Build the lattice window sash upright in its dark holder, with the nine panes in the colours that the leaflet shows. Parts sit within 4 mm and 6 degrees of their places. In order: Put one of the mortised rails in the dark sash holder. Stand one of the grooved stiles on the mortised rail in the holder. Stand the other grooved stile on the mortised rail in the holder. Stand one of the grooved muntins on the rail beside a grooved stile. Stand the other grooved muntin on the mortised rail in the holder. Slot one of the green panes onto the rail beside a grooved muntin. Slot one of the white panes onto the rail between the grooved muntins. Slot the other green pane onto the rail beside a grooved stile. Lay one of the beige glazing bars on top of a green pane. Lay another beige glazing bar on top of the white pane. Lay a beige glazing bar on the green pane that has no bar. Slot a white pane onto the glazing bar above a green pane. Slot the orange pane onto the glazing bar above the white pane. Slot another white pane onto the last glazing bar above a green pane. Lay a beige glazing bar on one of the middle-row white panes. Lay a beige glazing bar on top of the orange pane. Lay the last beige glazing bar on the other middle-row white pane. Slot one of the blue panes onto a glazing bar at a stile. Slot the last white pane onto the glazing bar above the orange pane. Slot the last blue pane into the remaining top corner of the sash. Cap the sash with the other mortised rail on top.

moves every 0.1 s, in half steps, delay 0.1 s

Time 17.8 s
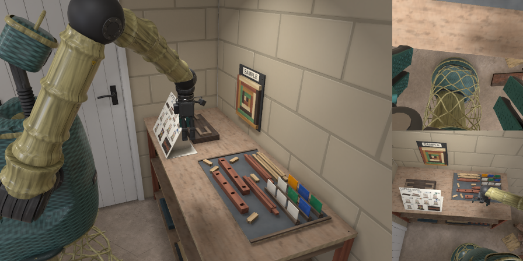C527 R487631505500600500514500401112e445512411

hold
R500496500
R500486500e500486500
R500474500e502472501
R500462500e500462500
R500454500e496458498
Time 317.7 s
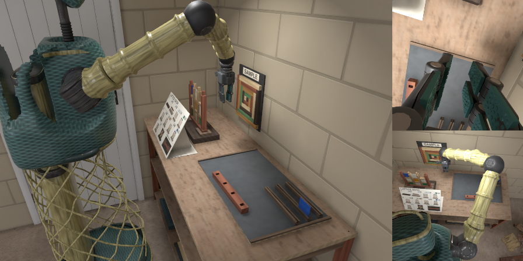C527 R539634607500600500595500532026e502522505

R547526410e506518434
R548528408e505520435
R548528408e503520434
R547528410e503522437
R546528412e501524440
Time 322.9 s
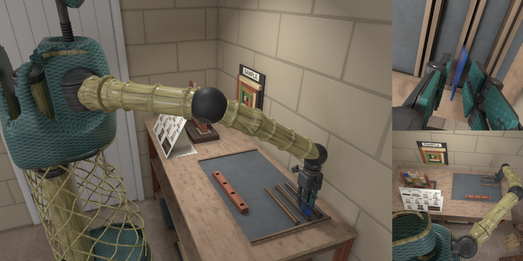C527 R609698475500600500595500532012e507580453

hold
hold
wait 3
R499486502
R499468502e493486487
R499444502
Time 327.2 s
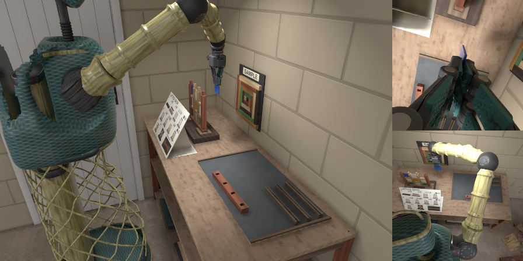C527 R523612633500600499595500532003e494511525

R446488595e481500579
R448492596e480504581
R449498595e480508581
R450502590502500501500e480512578
R458510577e483516568
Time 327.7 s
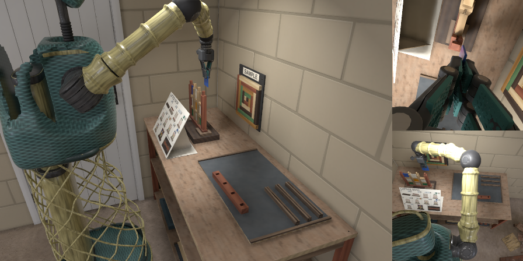C527 R509611659499600499595501532003e488513548

R467520558e487518553
R480522535e494516534
R491522515
hold
R500502500
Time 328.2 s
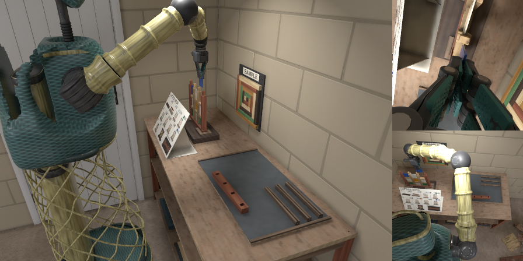C527 R504616668499600500595501532003e486517557

hold
hold
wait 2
R500500497
hold
R501500498
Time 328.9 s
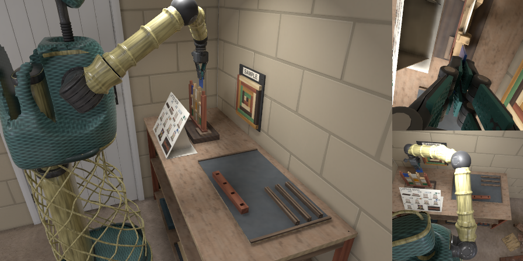C527 R504616668499600500595500532003e486517556

hold
hold
hold
R499506502
R499512502
R499520502
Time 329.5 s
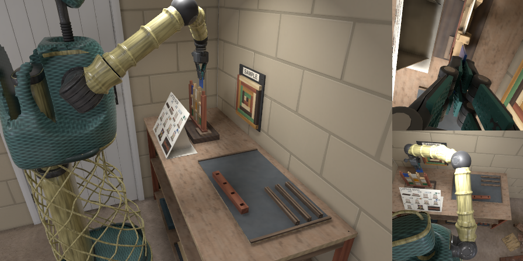C527 R504617668499600500595501532003e487517557

R499526502
R499530502
R500530500
R498530499
R498530499
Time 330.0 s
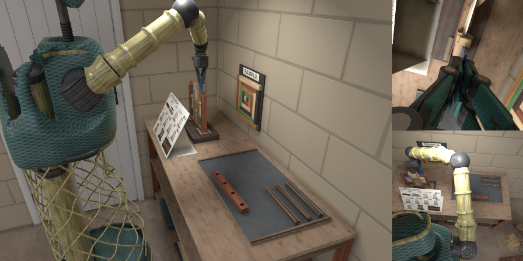C527 R504624668499600500595501532003e488520559

R500536500e509520507
R499544502e511524509
R500550500e509524512
R500550500e507524511
R499542502
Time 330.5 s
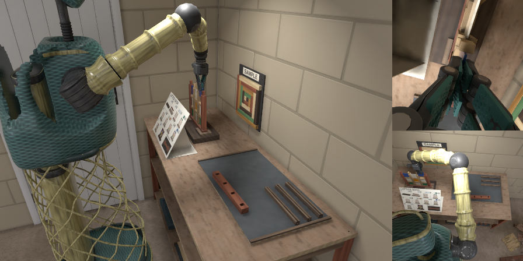C527 R504636668499600500595501532003e490527562

R498534499
R498522499
R500510500
hold
hold
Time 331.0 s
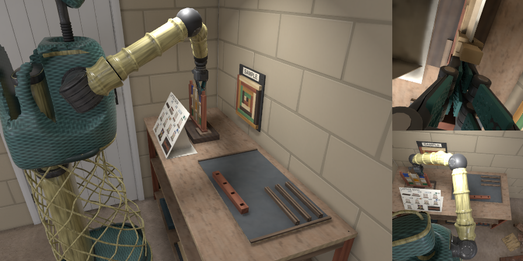C527 R504643668499600500595501532003e490529563

hold
hold
R500502500500500500540
R500502500500500500540
R500500500500500500540
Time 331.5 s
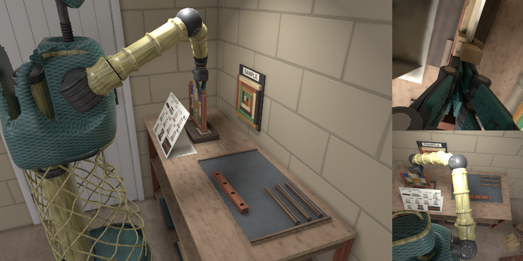C527 R504643668499600500595501532011e490529563

R500498500500500500537
hold
hold
hold
hold
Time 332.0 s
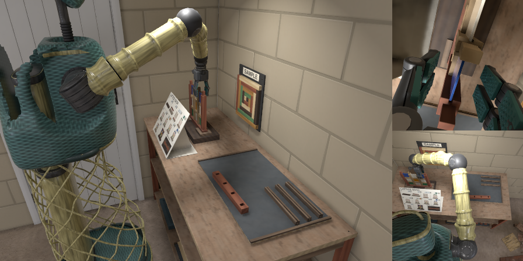C527 R504643668499600500595501532058e490529563

hold
hold
R500478500
R500456497
R500436487e495466474
R504432472e501464460
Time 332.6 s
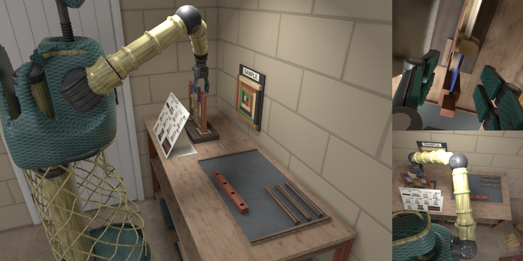C527 R504635667499600500595500532058e489524560

R509446449e504462445
R514472427500498500500e510466432
R517492412e514472423
R518506402e517478419
R517514399499498502500e515484418
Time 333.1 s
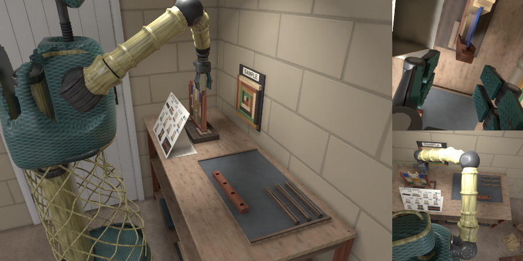C527 R508628647500600501594500533058e492515540

R519520401e516490421
R518526402498498499500e516496424
R519530404
R517536407
R517542407499498502500
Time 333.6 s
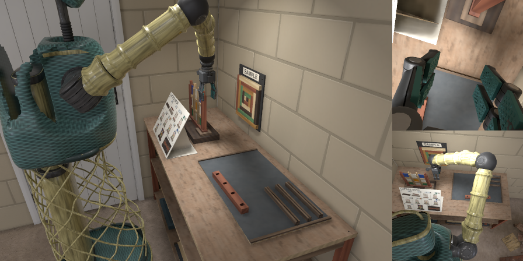C527 R513636620501600501594499535058e496513519

R517544407e513512431
R518544408e513514431
R518544408e510514435
R517546407e507514435
R516546408e506516436
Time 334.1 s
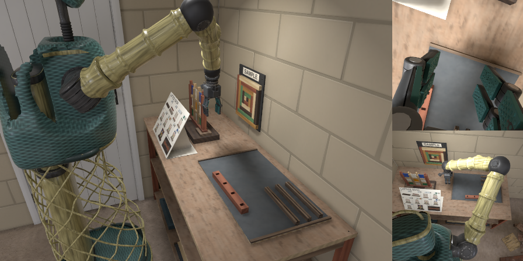C527 R518648593500600500593500535058e499517500

R516544408498498499500e503516437
R517544407e502518436
R517546407e502520436
R517546409e501520437
R517548409e499524439
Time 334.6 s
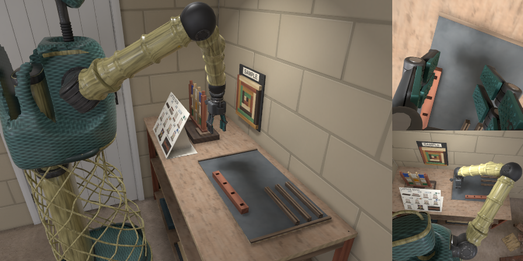C527 R523661568500600500593500536058e500523481

R517548409e498524440
R516550408e498526440
R516550411500498500500e497528442
R516550411e494530442
R516550411e493530444
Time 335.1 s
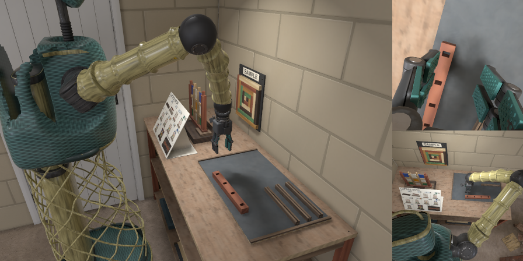C527 R528675542500600501593500537058e499531464

R516552411e493534447
R516552411e492534448
R516552414e492534451
R514554427e497536462
R510554442e501536476
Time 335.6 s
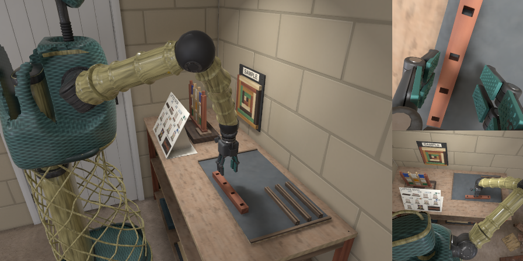C527 R533690519500600501593500537058e498540450

R505544464e505528491
R503532482498500499500e507520501
R502516494
hold
hold
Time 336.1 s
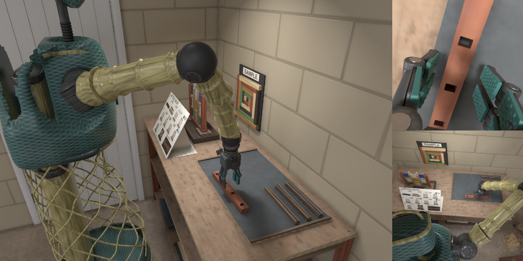C527 R534698513500600500593500537058e499545448

hold
hold
hold
R498498503
hold
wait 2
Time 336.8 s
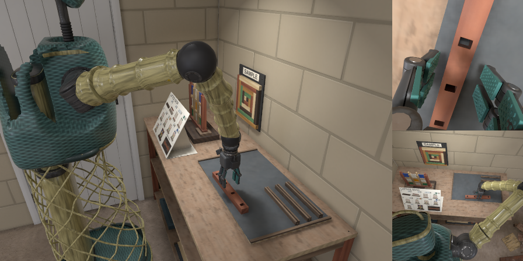C527 R534698513500600500593500537058e499545449

R500510500
R500522500
R499532502
R499538502
R497538500e515526514
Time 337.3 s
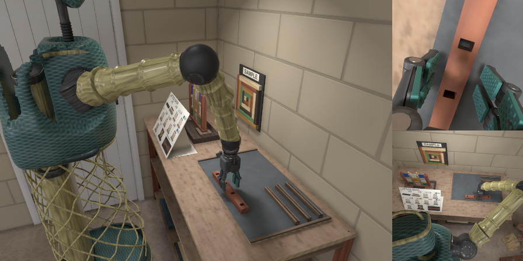C527 R534705513500600500593500537058e501549452

R499532502e511524509
R500524500
R500516500
hold
hold
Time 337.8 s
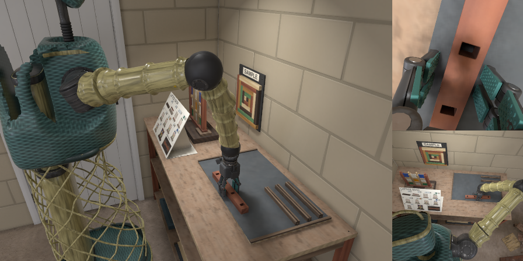C527 R534711513500600500593500537058e504553454

hold
R499500502500500500460
R499500502500500500460
R500500500500500500460
R500498500500500500460
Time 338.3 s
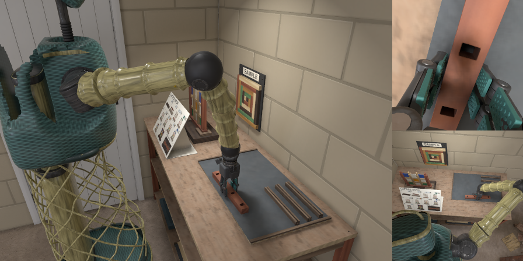C527 R534711513500600500593500537036e504553454

hold
hold
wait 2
R499480502
R499458502
R497434510e479462478
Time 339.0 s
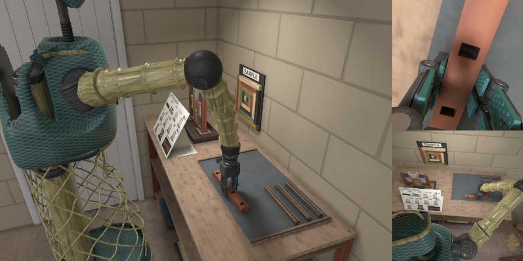C527 R534707513500600500593500537036e502550452

R496418522e476456482
R491416541e483452502
R489422557e491452518
R485424572e495452532
R483426578500502500500e498456539
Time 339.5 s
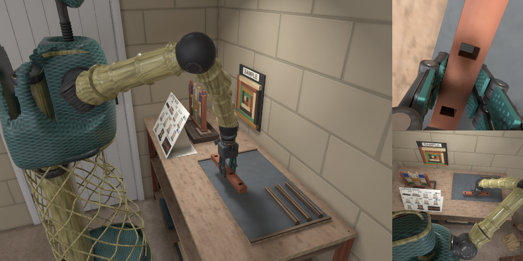C527 R531685525500600500593500537036e498537454

R483426581e498460539
R483426581
R482426582
R485426582e495460542
R483426583e495466542
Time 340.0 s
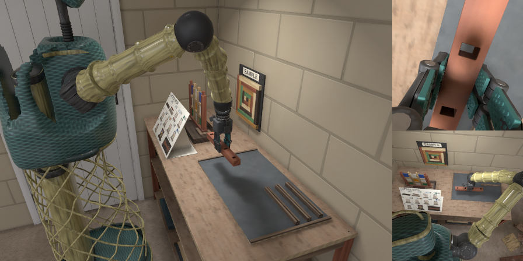C527 R527665548501600500593499536036e497524466

R483430581e494466544
R483432581500502503500e495466549
R482434585e496468550
R483438588e497472553
R481442589e496474558
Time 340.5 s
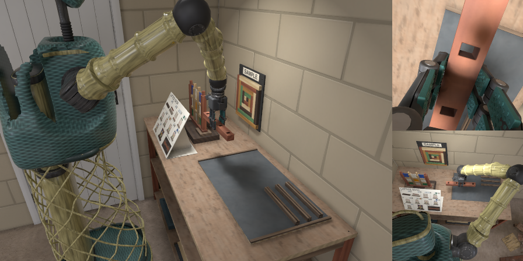C527 R522646571500600500594501535036e495515480

R480446591e497476563
R482448595501502498500e497478566
R481452596e497482569
R480456598e496486573
R480458598e495488572
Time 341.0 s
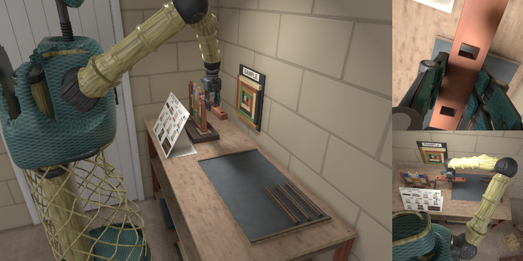C527 R516633597500600500594500534036e494509499

R480456598e494490574
R480458598e492492575
R480464601500502500500e491496577
R480472601e491502579
R479476602e490506581
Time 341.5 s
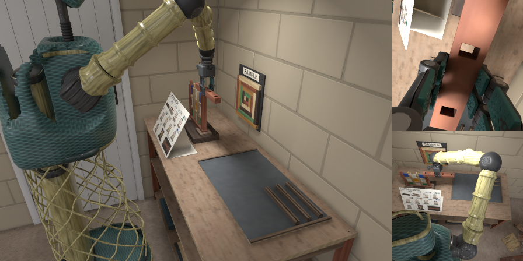C527 R511622625500600499594500534036e492507521

R479482602
R479488602
R479494605503502500500
R478498607e488526587
R479502605e488532587
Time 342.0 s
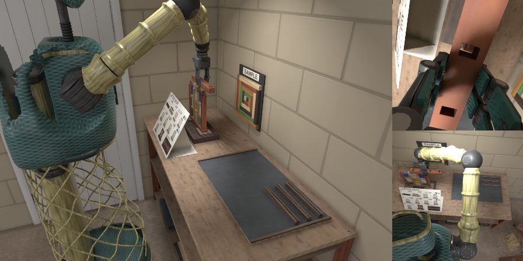C527 R505620654500600499595501533036e488512546

R479504605e484534589
R477506604e480538591
R478508600500502500500
R483514583
R488522564
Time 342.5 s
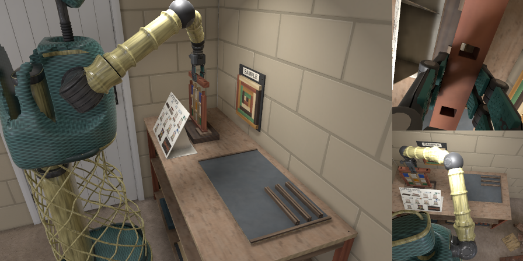C527 R499622682499600499595501532036e482523571

R495524536
R498522516
R500512503
hold
hold
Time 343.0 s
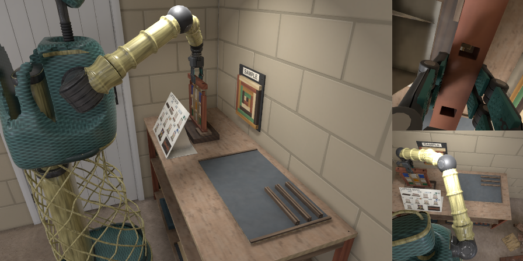C527 R498627687499600500595501532036e480527576

R500498500
hold
R500504500
R497510500
R497518500
R499520502
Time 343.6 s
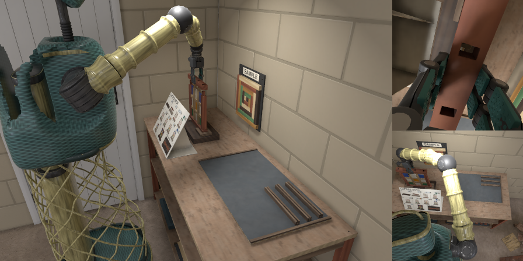C527 R498629687499600500595501532036e480528577

R500518500e507514501
R500512500
hold
hold
hold
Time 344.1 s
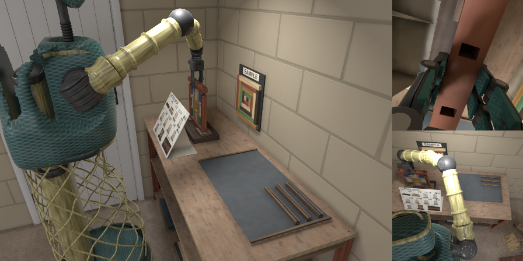C527 R498632688499600499595501532036e481530577

hold
hold
R500498497
hold
hold
